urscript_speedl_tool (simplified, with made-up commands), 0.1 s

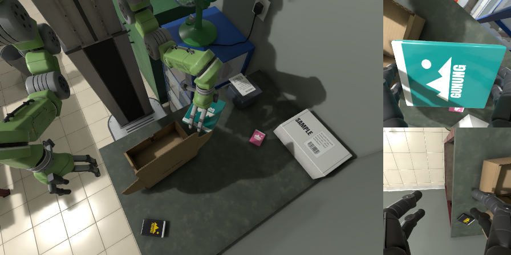R -347 636 106, 17 98 -11, 85 -9 53, 85, tips 19 -50 147, 18 51 147, -18 50 147, -18 -50 146. L 65 668 377, 6 100 -2, 43 0 90, 126, tips 18 87 137, 18 -84 139, -18 -85 139, -18 86 139. Base. Camera 799, 2 91 42, 100 -2 0

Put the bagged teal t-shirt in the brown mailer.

right: speedl(in_tool([0.000, 0.000, 0.000, 0.00, 0.00, 0.00]), a=5)
right: rq_move(83)
right: set_thumb([0.000, 0.000, 0.000])
right: set_index([0.000, 0.000, 0.000])
right: set_middle([0.000, 0.000, 0.000])
right: set_ring([0.000, 0.000, 0.000])
left: speedl(in_tool([0.068, -0.209, 0.006, -0.03, 0.00, 0.47]), a=5)
left: rq_move(0)
left: set_thumb([0.000, 0.000, 0.000])
left: set_index([0.000, 0.000, 0.000])
left: set_middle([0.000, 0.000, 0.000])
left: set_ring([0.000, 0.000, 0.000])
set_base([0.000, 0.000, 0.00])
